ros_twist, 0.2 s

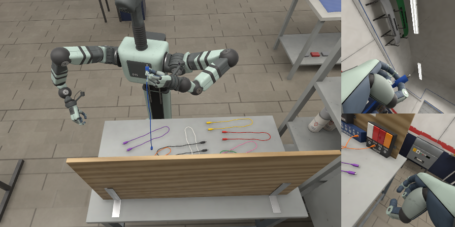R 403 -290 154, -11 41 -91, 97 26 0, 10, tips 14 24 91, 15 55 92, 5 37 63, -9 34 56. L 403 149 646, -5 -91 42, -89 -15 -43, 2, tips 15 -29 90, 15 -49 91, 5 -38 52, -9 -36 47. Base. Camera 1008 412 1247, -57 -16 -81, -23 97 -3

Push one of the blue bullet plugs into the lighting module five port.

right_twist: {linear: {x: 0.001, y: 0.006, z: 0.001}, angular: {x: 0.00, y: 0.00, z: 0.00}}
right_gripper: {position: 0.010}
right_thumb: {thumb_x: 0.000, thumb_y: 0.000, thumb_z: 0.000}
right_index: {index_x: 0.000, index_y: 0.000, index_z: 0.000}
right_middle: {middle_x: 0.000, middle_y: 0.000, middle_z: 0.000}
right_ring: {ring_x: 0.000, ring_y: 0.000, ring_z: 0.000}
left_twist: {linear: {x: 0.001, y: 0.012, z: 0.004}, angular: {x: 0.01, y: -0.02, z: 0.03}}
left_gripper: {position: 0.000}
left_thumb: {thumb_x: 0.000, thumb_y: 0.000, thumb_z: 0.000}
left_index: {index_x: 0.000, index_y: 0.000, index_z: 0.000}
left_middle: {middle_x: 0.000, middle_y: 0.000, middle_z: 0.000}
left_ring: {ring_x: 0.000, ring_y: 0.000, ring_z: 0.000}
cmd_vel: {linear: {x: 0.000, y: 0.000}, angular: {z: 0.00}}
